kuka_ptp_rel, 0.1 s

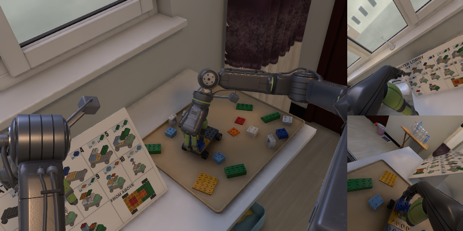R joints 49 45 -47 85 94 -79 -59, 482 -204 62, -3 1 -100, 6 100 1, 25, tips 14 25 124, 23 65 125, 5 65 125, -10 43 56, -22 42 51. L joints 95 48 -59 97 70 -98 42, 532 249 366, 0 0 -100, -100 0 0, 96, tips 15 12 123, 21 -106 124, 4 -106 125, -13 -107 122, -28 -104 102. Torso joints 372. Base. Camera 116 385 835, 45 -59 -67, -84 -53 -9

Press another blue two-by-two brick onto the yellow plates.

R: PTP_REL {A1 0.07, A2 0.05, A3 0.04, A4 0.12, A5 0.03, A6 -0.08, A7 0.12}
R: GRIP(11.1)
R: SET_thumb({thumb_x -3.0, thumb_y -18.0, thumb_z 7.0})
R: SET_index({index_x 1.0, index_y 10.0, index_z 4.0})
R: SET_middle({middle_x 0.0, middle_y 8.0, middle_z 4.0})
